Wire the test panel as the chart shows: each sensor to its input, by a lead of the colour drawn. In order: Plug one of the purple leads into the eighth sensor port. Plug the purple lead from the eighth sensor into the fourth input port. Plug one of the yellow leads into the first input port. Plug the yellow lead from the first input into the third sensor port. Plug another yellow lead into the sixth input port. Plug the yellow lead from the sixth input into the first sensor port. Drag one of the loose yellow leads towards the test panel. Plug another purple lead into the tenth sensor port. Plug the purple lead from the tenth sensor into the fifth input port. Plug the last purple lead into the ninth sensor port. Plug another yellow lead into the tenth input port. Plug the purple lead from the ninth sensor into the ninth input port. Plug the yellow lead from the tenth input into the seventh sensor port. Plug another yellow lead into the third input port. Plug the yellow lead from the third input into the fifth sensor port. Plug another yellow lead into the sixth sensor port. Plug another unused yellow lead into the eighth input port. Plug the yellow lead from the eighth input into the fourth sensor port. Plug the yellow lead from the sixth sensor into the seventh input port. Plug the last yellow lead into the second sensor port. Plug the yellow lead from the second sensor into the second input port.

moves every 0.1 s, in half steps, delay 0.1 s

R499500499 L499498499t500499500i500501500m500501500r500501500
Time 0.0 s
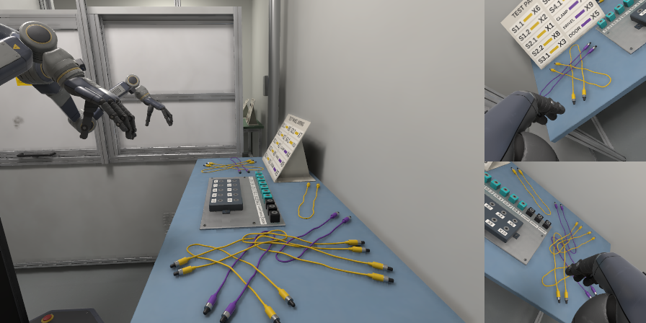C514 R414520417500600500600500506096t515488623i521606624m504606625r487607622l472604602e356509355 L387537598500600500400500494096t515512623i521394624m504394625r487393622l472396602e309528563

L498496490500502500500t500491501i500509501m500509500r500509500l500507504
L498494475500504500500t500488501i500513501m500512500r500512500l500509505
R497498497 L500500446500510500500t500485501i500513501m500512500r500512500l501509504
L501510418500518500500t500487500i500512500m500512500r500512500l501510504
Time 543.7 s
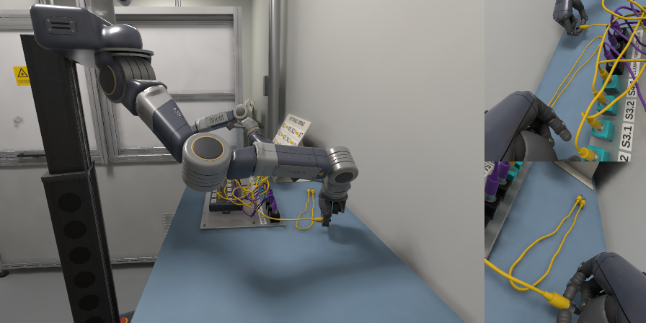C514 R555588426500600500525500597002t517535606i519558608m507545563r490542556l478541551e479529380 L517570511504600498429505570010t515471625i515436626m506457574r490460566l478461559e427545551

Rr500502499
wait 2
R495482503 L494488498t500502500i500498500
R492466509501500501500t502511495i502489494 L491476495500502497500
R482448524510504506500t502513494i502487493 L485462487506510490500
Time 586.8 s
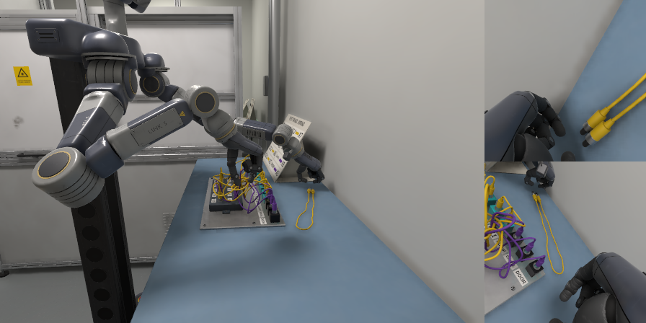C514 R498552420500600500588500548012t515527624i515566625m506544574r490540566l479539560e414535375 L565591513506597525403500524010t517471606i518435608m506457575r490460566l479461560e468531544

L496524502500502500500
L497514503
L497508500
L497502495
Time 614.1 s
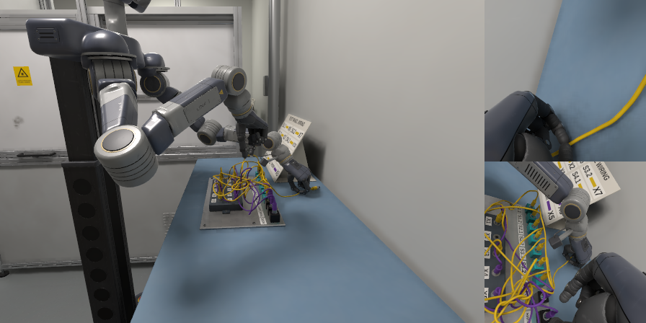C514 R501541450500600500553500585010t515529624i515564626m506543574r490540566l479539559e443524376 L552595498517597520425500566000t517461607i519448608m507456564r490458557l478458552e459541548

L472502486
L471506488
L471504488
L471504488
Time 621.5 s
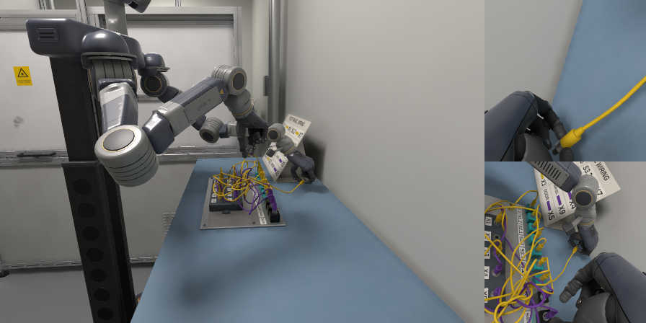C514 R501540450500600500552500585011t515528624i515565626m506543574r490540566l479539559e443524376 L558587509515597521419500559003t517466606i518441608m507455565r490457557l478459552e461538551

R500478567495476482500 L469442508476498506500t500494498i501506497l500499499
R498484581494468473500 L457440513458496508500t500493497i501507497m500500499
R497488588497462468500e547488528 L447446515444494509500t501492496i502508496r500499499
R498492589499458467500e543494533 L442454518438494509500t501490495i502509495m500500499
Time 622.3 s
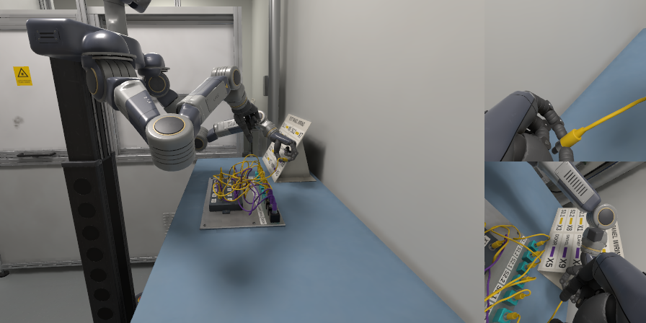C514 R503535483537593506505491599012t515527624i515566626m506544574r490540566l479539559e461521388 L539567512506590457415527544001t517465606i520442607m506455563r490457556l478458551e442551560

R502514582511462470500 L431480511439496505500
R503518578513468474500e511522533 L430486510448496505500
R504522568510472480500 L431488508459496501500
R505526555506482487500 L437490505473498500500
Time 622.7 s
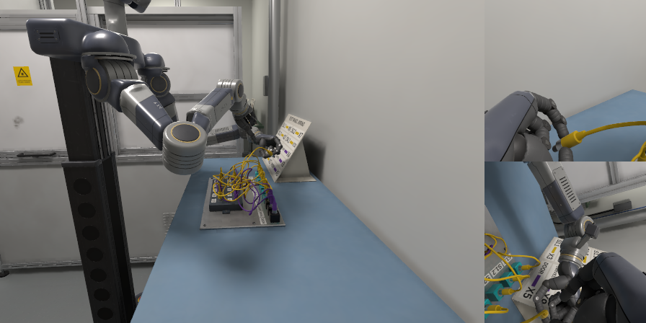C514 R505537502552581525475487596012t515527624i515566626m506544574r490540566l479539559e465525396 L524561513507563423412540525001t517465606i521442607m506455563r490457556l478458551e425560554

R504528544505490494500 L445492502484500500500
R503524527 L459496501
R501518511501500499500 L475498502499502501500t503489495i500511493
R499510504 L487500499t503490496i499510494
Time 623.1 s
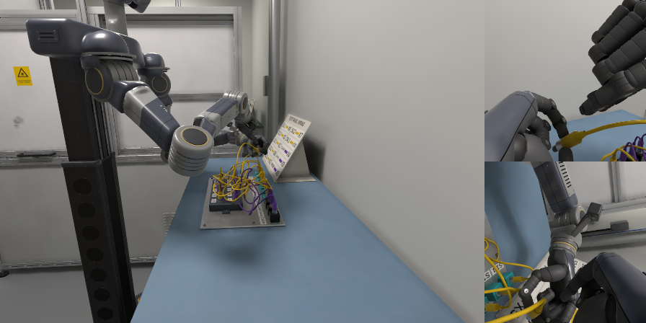C514 R507543512554577533465485592012t515527624i515566626m506544574r490540566l479539559e467529402 L513559514508552415412544518001t517465606i521442607m506455563r490457556l478458551e413563548

Lt503495498i499506496m500499499r500500499l500500499
Li500506497
L497498500
Lm500500501l501500500
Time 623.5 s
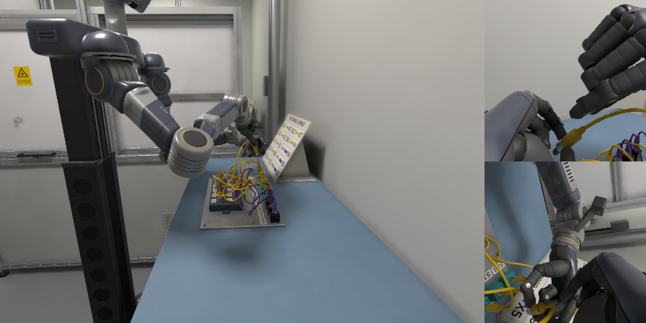C514 R507544513555577533465485592012t515527624i515566626m506544574r490540566l479539559e467529403 L511559514507552415412543519003t519466606i519442607m506454562r490457555l478458550e413563547

hold
R499502499501498501500
R503506500502496507500
R504514501
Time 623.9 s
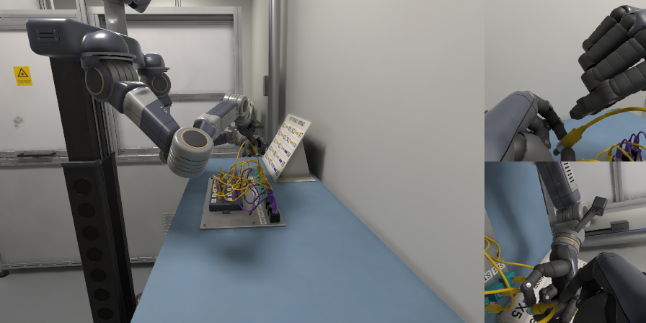C514 R507545513554577534464485592012t515527624i515566626m506544574r490540566l479539559e466530403 L511559514507552415412543519003t519466606i519442607m506454563r490457555l478458550e413563547

R502524504500498503500
R500528506
R499524504
R499518504
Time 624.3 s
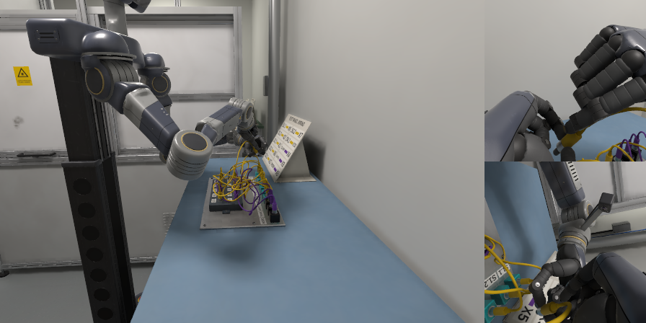C514 R508549513551579535463483592012t515527624i515566626m506544574r490540566l479539559e466531404 L511559514507552415412543519003t519466606i519442607m506454563r490457555l478458550e413563547

R499510501
R497504500
hold
hold
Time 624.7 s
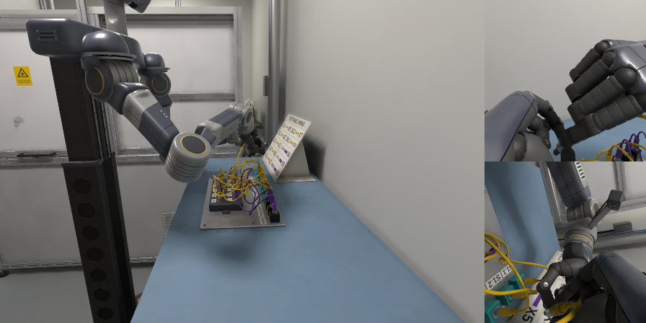C514 R508552514551579535463483592012t515527624i515566626m506544574r490540566l479539559e465533404 L511559514507552415412543519003t519466606i519442607m506454563r490457555l478458550e413563547

hold
Rt500506500i500494500
R499498501
Rt500505500i501494500
Rt500505500i501494500
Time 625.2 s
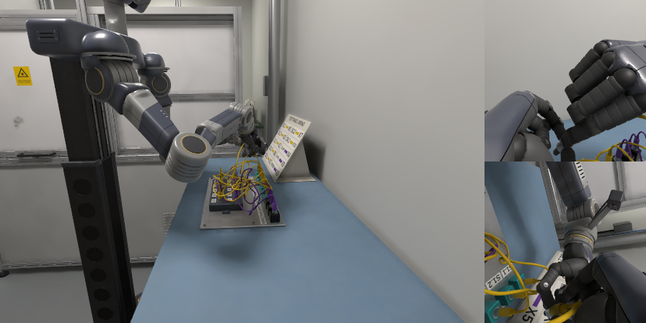C514 R508552514551579535463483592005t515532625i515561626m506543574r490540566l479539559e465533404 L511559514507552415412543519003t519466606i519442607m506454563r490457555l478458550e413563547

Rt500505500i501494500
Rt501506498i501493498
Rt502517494i503482493m500500498r500500498l500501498 Lt500494498
Rt503527490i505473488m500500497r500500497l500500497
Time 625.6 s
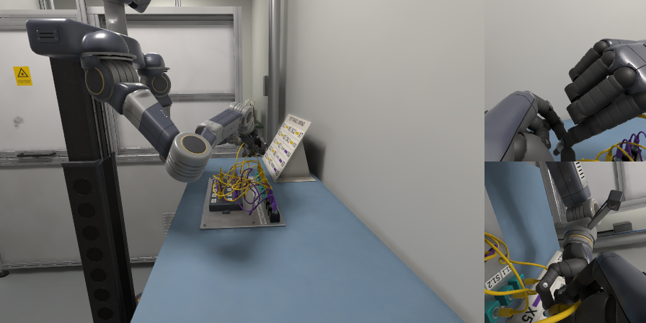C514 R508552514551579535463483592002t515534625i516559626m506543574r490540566l479539559e465533404 L511559514507552415412543519003t519466606i519442607m506454563r490457555l478458550e413563547

Rt503528489i505472487m500500497r500500497
Rt502524491i504475490m500500497r500500497l501500498
Rt501516495i503483494m500500497r500500497l501501498 Lt500495498i500504498
Rt501513496i502485495m500500497r500500497l501501498 Lt500498499i500502499
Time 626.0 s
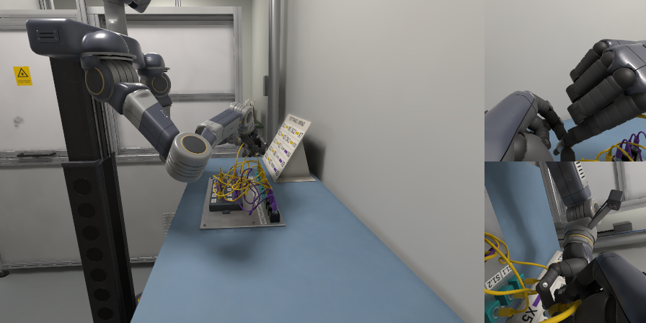C514 R508552514551579535463483592000t515535625i517558626m506544570r490540562l479539556e465533404 L511559514507552415412543519003t518466607i519442607m506454563r490457555l478458550e413563547

Rm500500497r500500497l500500498 Lt500501500i500499500
Rm500500497l500500498 Lt500502500i500498500
Rm500500497r500501497l500500498 Lt500504501i500497500
Lt500505501i500496500
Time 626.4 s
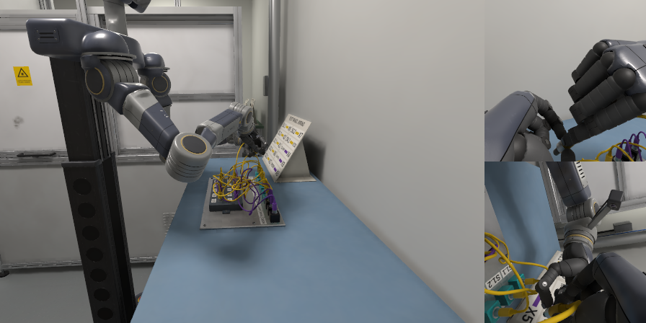C514 R508552514551579535463483592001t515535625i516558626m506544566r491540559l479540553e465533404 L511559514507552415412543519006t518468607i518440608m506454563r490457555l478458550e413563547

Rm500501497l500501499 Lt500503500i499495500m500501505r500502504l500502503
Rr499501499l500501499 Lt500501499m500502507l500501503
Lm500502507r500502507l501502506
Lm500500506r500501504l500501503
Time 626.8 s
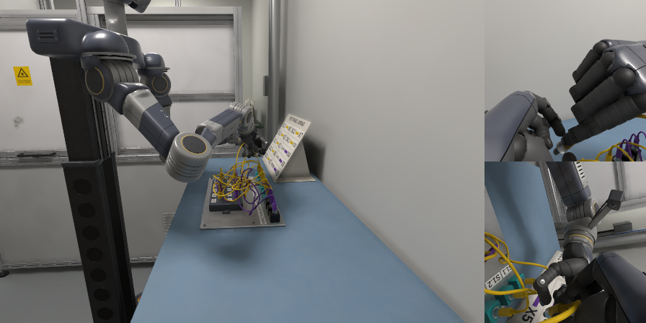C514 R508552514551579535463483592002t515535625i516558626m506545563r490541557l479541552e465533404 L511559514507552415412543519011t518472607i517435608m506456569r490459559l478459553e413563547

Rr500502499l500501499 L499500501m500500504l501502503
L501500511r500500502l501501503
L504498525t499499500i500501500m500500501r500500504l501500503
L507496546m500500501r500500502l500500502
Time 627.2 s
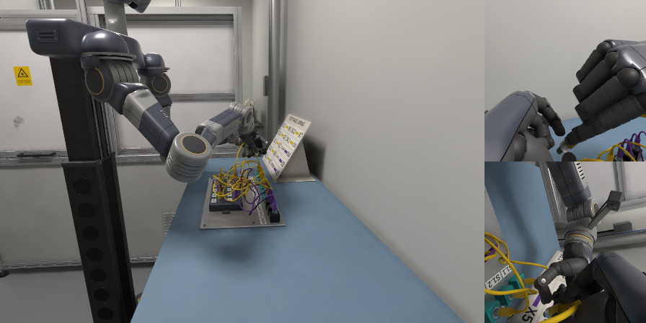C514 R508552514551579535463483592002t515535625i516558626m506545563r490543556l478542551e465533404 L512559516507552415412543519011t518472607i517435608m506457573r490460563l479461558e413563547

R496500499 L504492565503500500500r500500502
R488500495496500504500 L490484574520498502500l500500501
R478500489492500512500e510482495 L475476577541498505500
R465502482484498524500 L466474571557496505500
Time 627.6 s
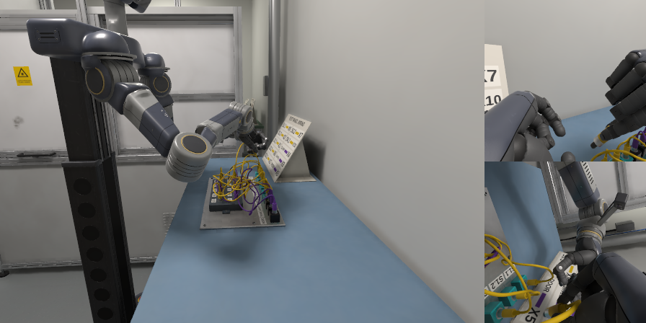C514 R507553514549581533464484592002t515535625i516558626m506545563r490543556l478542551e465533404 L511557531508561421411540522010t517471607i517435608m506457574r490460566l479461560e417562552

R453510477474496536500 L460478563564496506500e512490538
R449522476469494544500 L457482558567496509500
R449536476467496546500 L455484557569496510500
R455552479473496537500t502517494i503482493 L455486554564498509500
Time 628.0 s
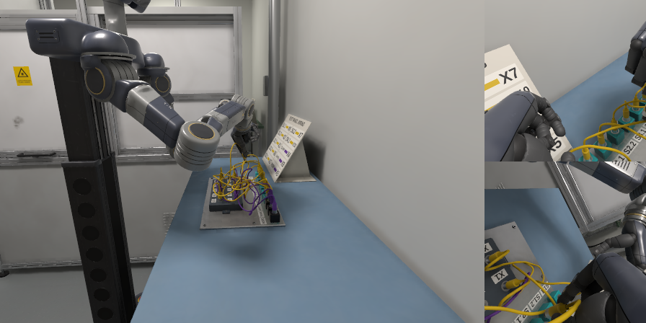C514 R497556509527594520464491593002t515535625i516558626m506545563r490543556l478542551e470526405 L504554545506588453409524533010t517471607i517435608m506457574r490460566l479461560e419560558

R463562481480496525500t502515495i503484494 L454490552557498508500
R474562487490498515500t501514496i502485495e493514505 L455492548544498507500
R484554494 L460494545530500505500
R493540496 L472496534
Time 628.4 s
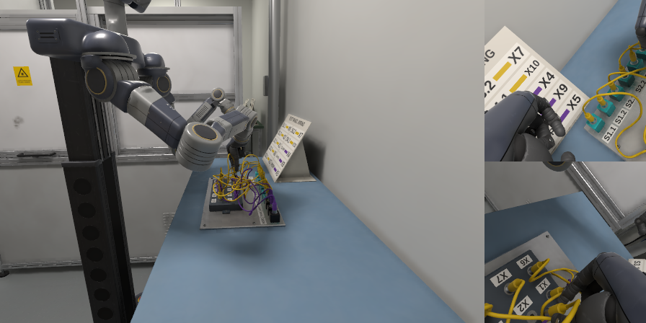C514 R488570504506600505463498593002t514535625i516558626m506545563r490543556l478542551e471527408 L493552560501600496407502537010t517471607i517435608m506457574r490460566l479461560e420558563

R497524497 L482498524504500501500
R499512499 L491500513
L496500502
hold
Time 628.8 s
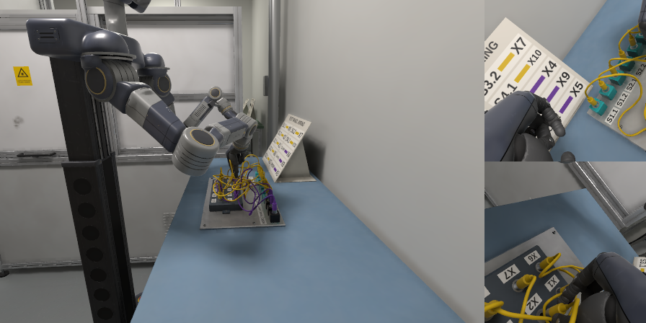C514 R488575504506600505463498593002t514535625i516558626m506545563r490543556l478542551e469530408 L490552565500600500407500537010t517471607i517435608m506457574r490460566l479461560e419558564

hold
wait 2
L498498496
hold
hold
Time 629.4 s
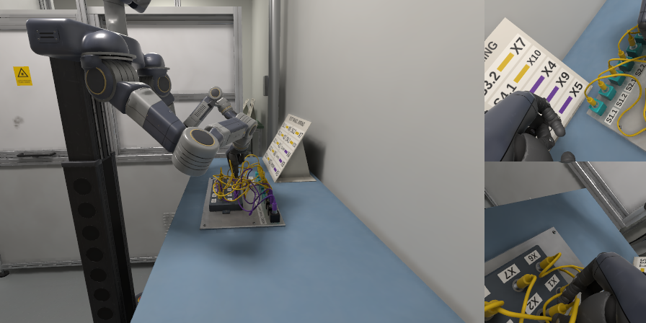C514 R488575504506600505463498593002t513535625i516558626m506545563r490543556l478542551e469530408 L490552564500600500407500537010t517471607i517435608m506457574r490460566l479461560e419558564

L499500499
hold
R499498499
R500492497
R501486499
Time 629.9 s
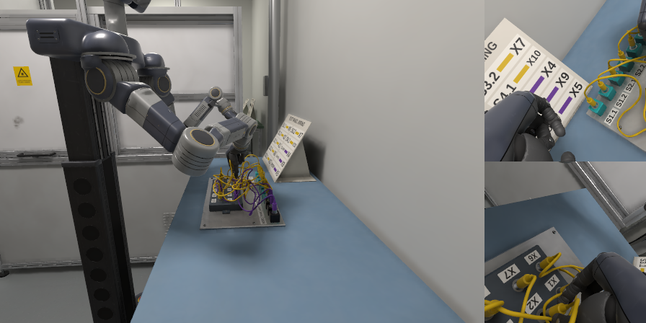C514 R488575504506600505463498593002t513535625i516558626m506545563r490543556l478542551e469530407 L490552564500600500407500537010t517471607i517435608m506457574r490460566l479461560e419558564

R501478499
R503470500
R503464500
R503462500
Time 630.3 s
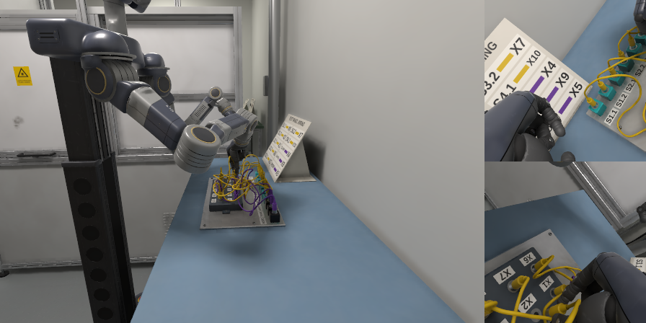C514 R489570504506600505463498593002t514535625i516558626m506545563r490543556l478542551e470528408 L490552564500600500407500537010t517471607i517435608m506457574r490460566l479461560e419558564

R499462499
R491464498
R483470495e508482494
R474480493e502488491
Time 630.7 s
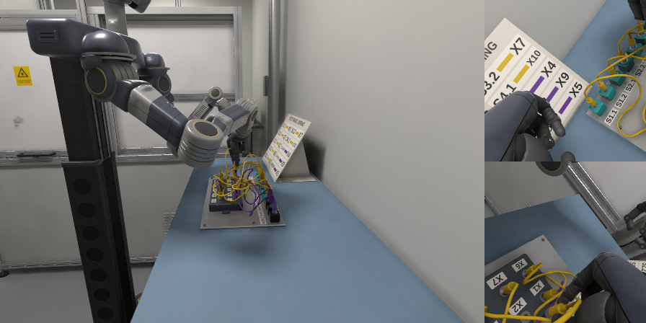C514 R489562504507600505463498593002t514535625i516558626m506545563r490543556l478542551e472525407 L490552564500600500407500537010t517471607i517435608m506457574r490460566l479461560e419558564

R471498493
R471518496
R479530497
R486534498
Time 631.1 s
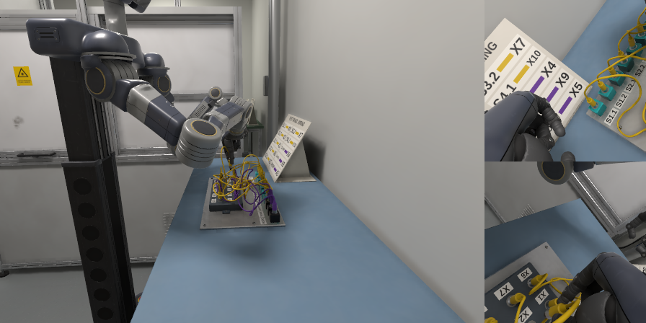C514 R483562503506600505463498593002t514535625i516558626m506545563r490543556l478542551e471525405 L490552564500600500407500537010t517471607i517435608m506457574r490460566l479461560e419558564

R493534499
R499536499
R503534500
R506532500
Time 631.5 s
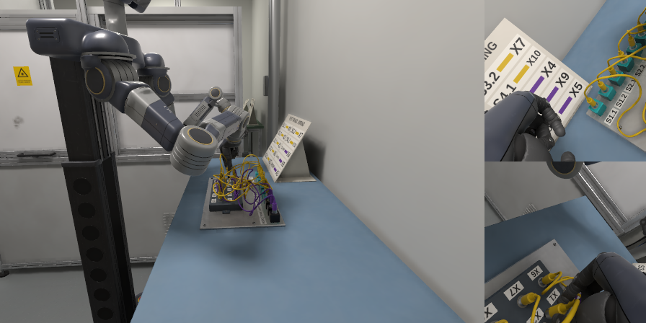C514 R482570503506600505463498593002t514535625i516558626m506545563r490543556l478542551e468529405 L490552564500600500407500537010t517471607i517435608m506457574r490460566l479461560e419558564

R513522501
R519510503e510494509
R519502503
R514500502
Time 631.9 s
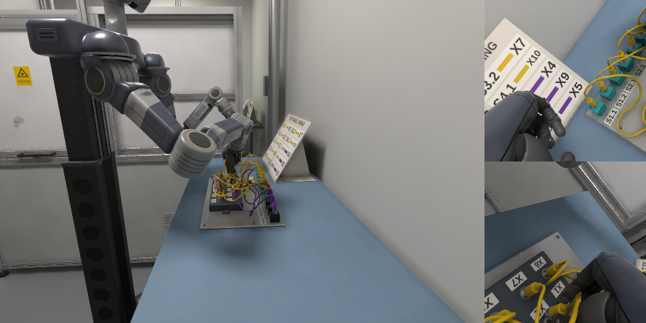C514 R484575503506600505463498593002t514535625i516558626m506545563r490543556l478542551e468531406 L490552564500600500407500537010t517471607i517435608m506457574r490460566l479461560e419558564

R510498501
R507498501
hold
hold
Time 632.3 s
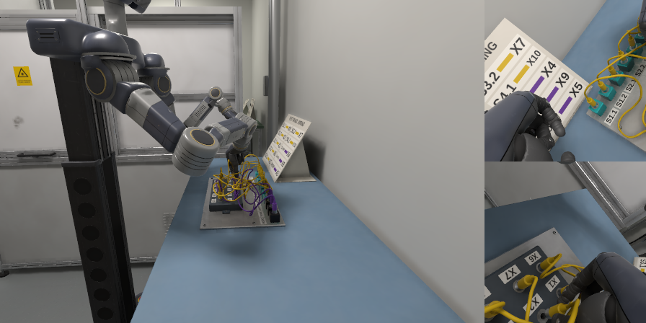C514 R488575504506600505463498593002t514535625i516558626m506545563r490543556l478542551e469530407 L490552564500600500407500537010t517471607i517435608m506457574r490460566l479461560e419559564

hold
R499502499499500504500
R498504496499500507500
R500504497500500506500
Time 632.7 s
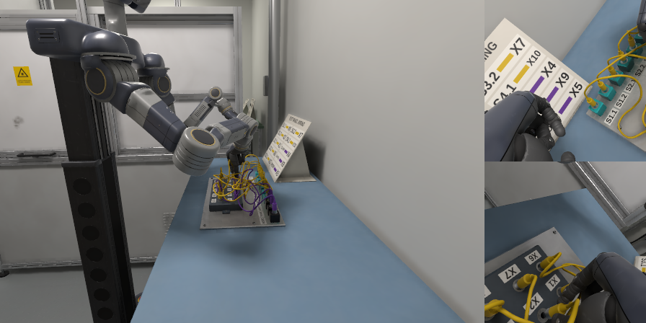C514 R488575504504600504463497593002t514535625i516558626m506545563r490543556l478542551e469530408 L490552564500600500407500537010t517471607i517435608m506457574r490460566l479461560e419559564

R499506499
R497508500
R499508499
R499506499
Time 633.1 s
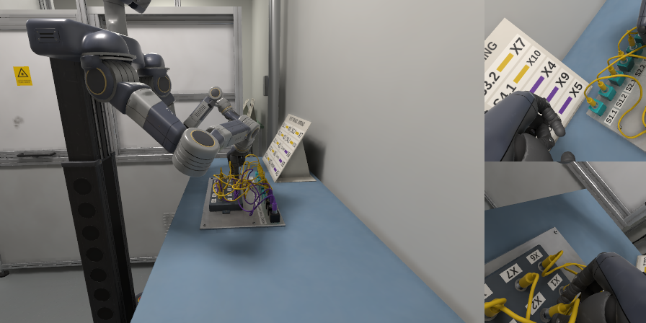C514 R488577504502600505464497593002t514535625i516558626m506545563r490543556l478542551e469531408 L490552564500600500407500537010t517471607i517435608m506457574r490460566l479461560e419559564

Rt502517494i503482493
Rt503520493i504479492
Rt503522492i504477491
Rt504524491i504475489
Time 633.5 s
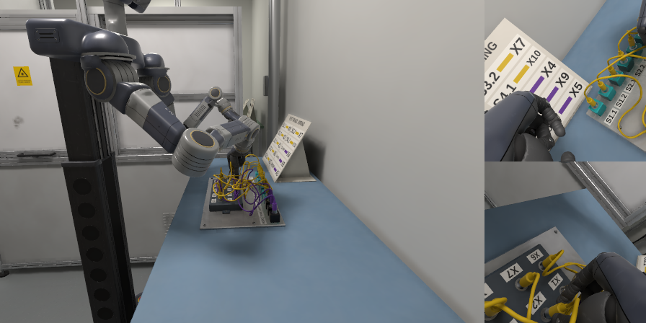C514 R488577504503600505463497593001t514535625i519558627m506545563r490543556l478542551e469531408 L490552564500600500407500537010t517471607i517435608m506457574r490460566l479461560e419559564

Rt504527489i501473487
R497504497t506528488i504472486
R500506497
R500512497
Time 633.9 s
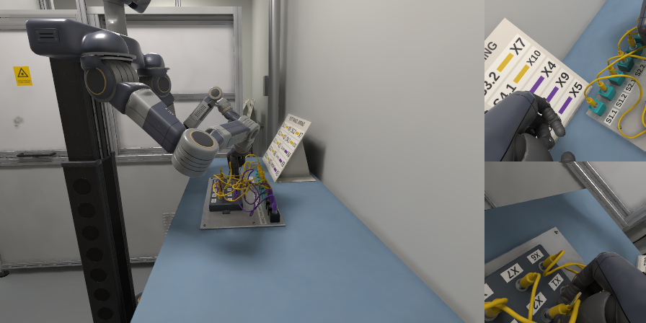C514 R488577504502600505463496593001t511535625i516557626m506545563r490543556l478542551e468531408 L490552564500600500407500537010t517471607i517435608m506457574r490460566l479461560e419559564

R500516497
R500518497
R500520497
R498522496
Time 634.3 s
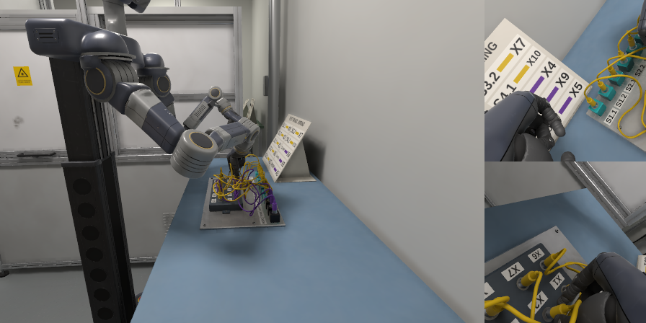C514 R488579504502600505464496593001t511535624i516557626m506545563r490543556l478542551e468532408 L490552564500600500407500537010t517471607i517435608m506457574r490460566l479461560e419558564

R498522496
hold
R500516497
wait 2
R501510496
R501506496t507528489i505473487
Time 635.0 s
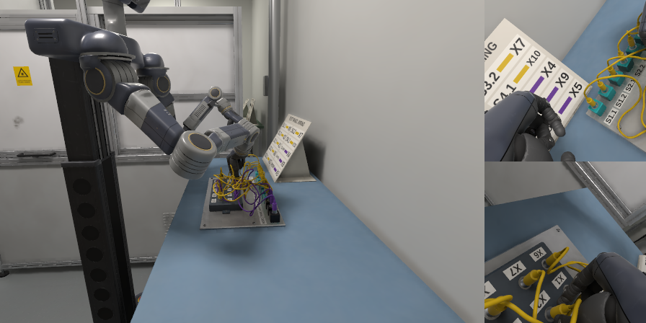C514 R488580504503600506464496593001t511535624i516557626m506545563r490543556l478542551e467533408 L490552564500600500407500537010t517471607i517435608m506457574r490460566l479461560e419558564

R500506497t506520493i504480492m500500502r500499502l500499501
R500506497t505506498i501495497m500500504r500499504l501498505
Rt503495500i496506499m500500508r500496507l500499506
Rt503493500i493508499r500498507l501498507
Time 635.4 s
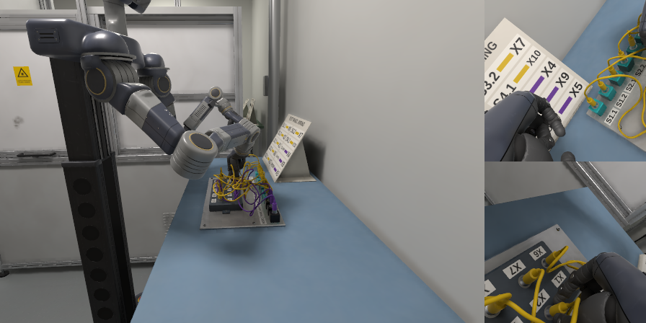C514 R488580504502600505464496593001t512536624i520558626m506544566r490542559l479540554e468532408 L490552564500600500407500537010t517471607i517435608m506457574r490460566l479461560e419559564

Rt503493500i496507499m500500508r500499505
Rt502494501i498504500m500499507r500501503
Ri499501500m499500507r500500502l500500501
R499498499t501496500i500499500
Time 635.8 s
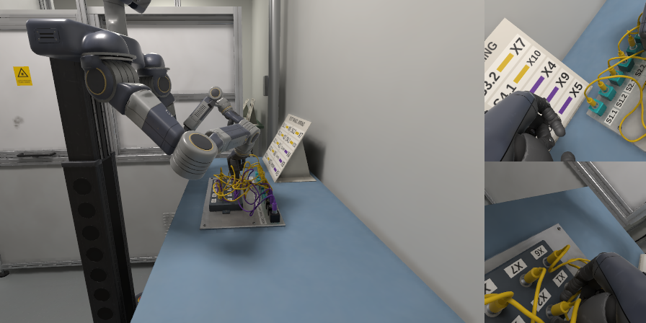C514 R488580504502600505463496593010t515529624i515566625m507543575r490540565l479539559e467533408 L490552564500600500407500537010t517471607i517435608m506457574r490460566l479461560e419559564

R499488499
R497476500t500497500
R497456500i500499500m500501500e514478496
R499436499t501492500i500506500m500500499e519468493
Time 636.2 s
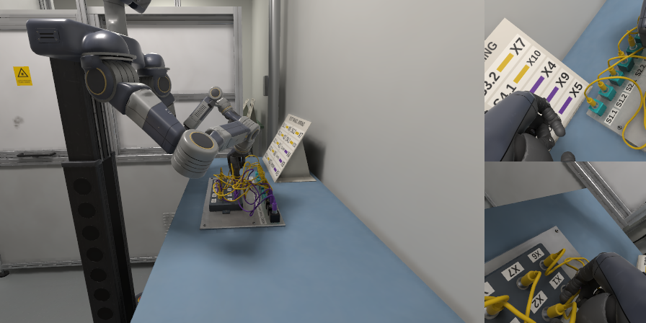C514 R488577504502600505463497593012t515527624i515565625m506544578r490540566l479539560e468532408 L490552564500600500407500537010t517471607i517435608m506457574r490460566l479461560e419559564

R499414492t501488500i500509500m500500498e521462492
R499398483500502500500t500490500e520458486
R501392466500510500500t499498500m500500498e512454471
R501394445500518500500t499502500m500500498e499456453
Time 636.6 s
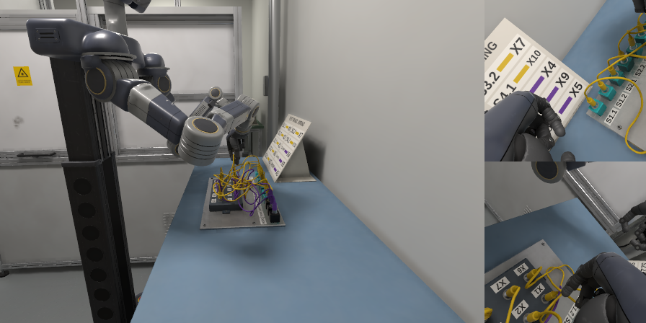C514 R488557501503600505465497594027t516516624i515573625m506544576r490540566l479539560e472523406 L490553564500600500407500537010t517471607i517435608m506457574r490460566l479461560e419558564

R504406423499530501500e481466437
R504424408497538503500e464472426
R505442398497544503500e450480421
R505458395497546503500e437488423
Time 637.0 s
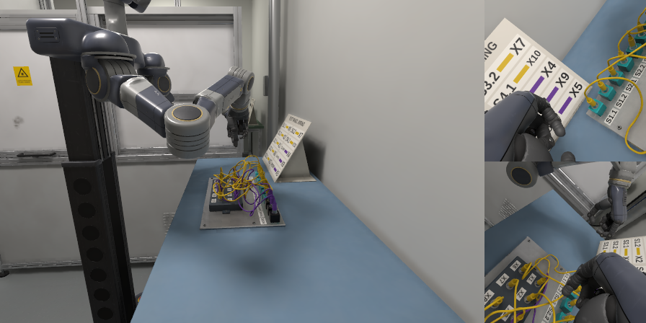C514 R490538484503600503489497599025t515519624i515574625m506544574r490540566l479539560e468515392 L490552564500600500407500537010t517471607i517435608m506457574r490460566l479461560e419558564

R506470393497546503500e428494428
R509478390497548503500e419498434
R509486388497546503500e414504443
R509494388497542503500e415506454
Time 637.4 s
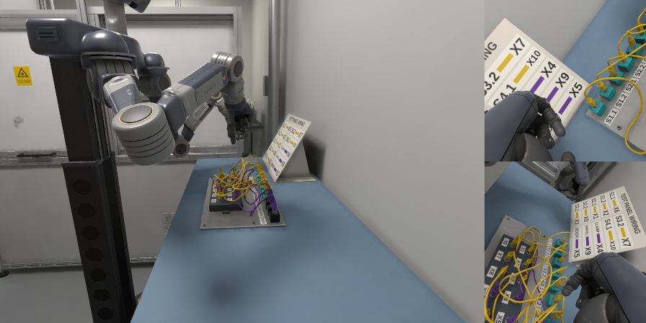C514 R491532459502600501526499597025t515519624i515574625m506544574r490540566l479539560e452514376 L490552564500600500407500537010t517471607i517435608m506457574r490460566l479461560e419558564

R509498393499538501500e419508465
R510500402499532501500e429506475
R508502416499520501500
R506504433499510501500
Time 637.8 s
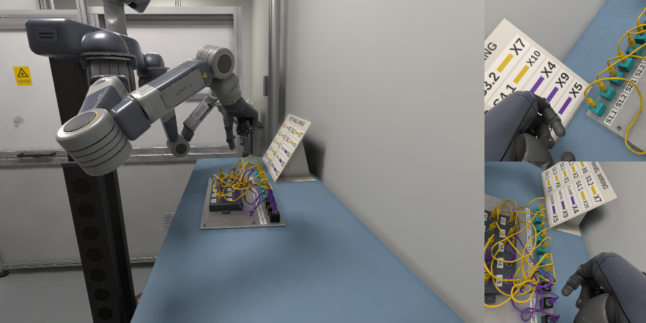C514 R494531436501600500550499586025t515519624i515574625m506544574r490540566l479539560e433516368 L490552564500600500407500537010t517471607i517435608m506457574r490460566l479461560e419558564

R506502454
R505500473
R501500487
hold
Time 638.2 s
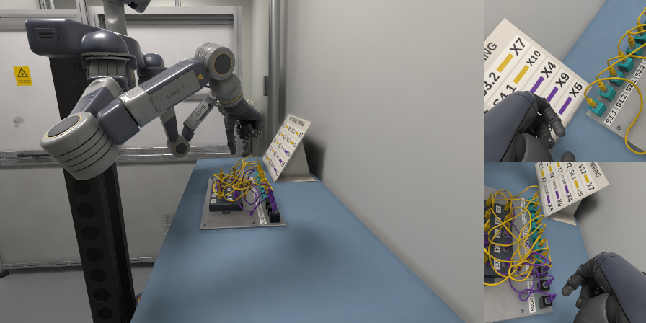C514 R495532427500600500552500585025t515519624i515574625m506544574r490540566l479539560e428517367 L490552564500600500407500537010t517471607i517435608m506457574r490460566l479461560e419558564

hold
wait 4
R497500503
hold
R499498501
